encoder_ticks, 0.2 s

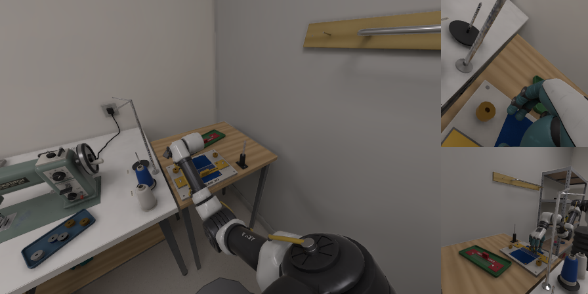R joints 38 3 88 2 -83 1, 626 -249 66, 9 1 -100, 100 -2 9, 39, tips 15 20 124, 24 74 126, 7 74 125, -10 40 66, -21 39 60. Torso joints 443. Base. Head -38 35. Camera 63 -57 567, 65 -50 -58, -61 -79 0
2486,2079,3044,2075,1099,2062,39,15,20,124,24,74,126,7,74,125,-10,40,66,-21,39,60,443,0,0,2048,1620,2445

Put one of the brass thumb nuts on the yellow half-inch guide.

2520,2093,3000,2158,1084,1961,39,15,19,124,24,74,125,6,74,126,-10,40,66,-21,39,60,443,0,0,2048,1620,2445
